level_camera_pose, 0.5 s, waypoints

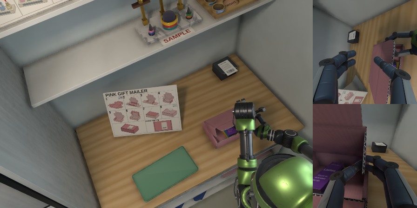R 331 1308 742, -47 5 88, 87 -16 47, 0, tips 0 -8 144, 12 8 145, -12 5 145. L 276 1149 699, 10 62 78, 33 72 -62, 42, tips 0 30 146, 12 -29 147, -12 -29 146. Base. Camera 1411, -12 83 55, 99 14 0
R583827436453505588587484547000t500500500i500500500m500500500 L569787425510562578533572438042t500500500i500500500m500500500 B500500500

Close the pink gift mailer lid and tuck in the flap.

R583827435453505588586484548000t500519489i500475486m500489494 L573788427492563578515578439042
